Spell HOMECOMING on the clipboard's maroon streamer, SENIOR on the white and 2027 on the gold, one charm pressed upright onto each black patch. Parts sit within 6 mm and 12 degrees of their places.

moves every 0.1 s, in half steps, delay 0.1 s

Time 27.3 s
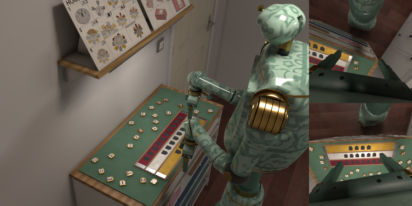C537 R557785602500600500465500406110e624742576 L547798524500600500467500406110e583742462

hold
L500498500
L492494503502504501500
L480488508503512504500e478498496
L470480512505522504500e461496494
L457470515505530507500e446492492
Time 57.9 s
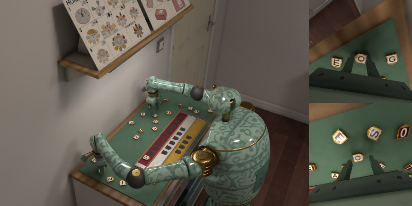C537 R510844675513599492551500586051e574800669 L437850552500600499468501595034e487800501

L501498498500500500490
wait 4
L502476501
L507454503500498500500
L536452517500490500500
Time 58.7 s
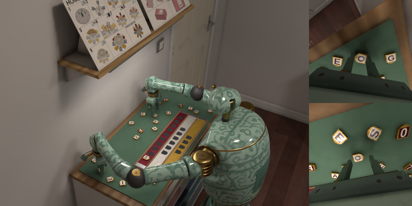C537 R510844675513599492551500586051e574800669 L438845553500600500467500594034e487798501

L570466534500480500500
L598482550500470500500
L614492557500464500500
L620498560501464498500
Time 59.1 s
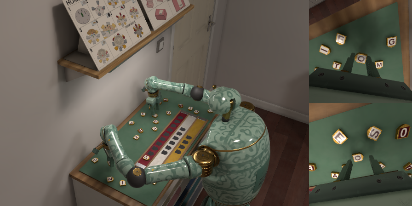C537 R510844675513599492551500586051e574800669 L456841562499600500449500586034e488795498

L619500562501464498500
L621500563501462498500e492476530
L621500563501462498500
L623498564501464498500
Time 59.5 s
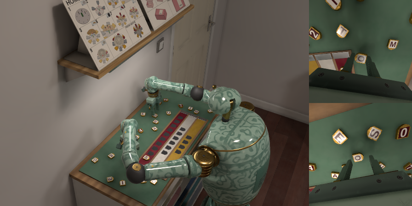C537 R510844675513599492551500586051e574800669 L480841575499600500428499570034e487790504

L619500562499464497500
L607504554501468498500
L584506543501474498500
L550510524
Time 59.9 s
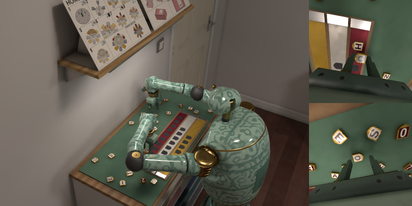C537 R510844675513599493551500586051e574800669 L502841587500600500414500552034e485786517

L518510509501494498500
hold
hold
hold
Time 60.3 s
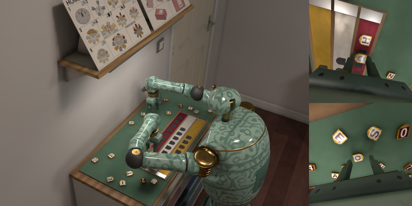C537 R510844675513599493551500586051e574800669 L504843588500600500413500550034e485786518

L501516498
L499530497
L501528498
L500514500500498500510
